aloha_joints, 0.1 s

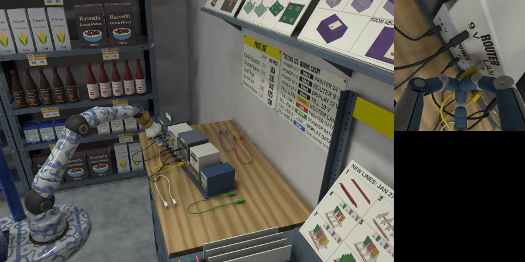R joints -24 35 2 69 -23 49 95, 687 222 952, 53 -5 -84, 43 -85 32, 0, tips 0 -8 135, 9 3 130, -4 5 136. Torso joints 397. Base. Camera 225 -1184 1790, 37 80 -46, 90 -43 -2
[-0.427, 0.616, 0.029, 1.210, -0.400, 0.858, 1.666, 0.00, 0.000, -0.008, 0.135, 0.009, 0.003, 0.130, -0.004, 0.005, 0.136, 0.397, 0.000, 0.000, 0.000]

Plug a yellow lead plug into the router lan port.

[-0.423, 0.634, 0.031, 1.180, -0.396, 0.866, 1.657, 0.00, 0.000, -0.001, 0.130, 0.008, 0.005, 0.130, 0.005, -0.003, 0.129, 0.397, 0.000, 0.000, 0.000]
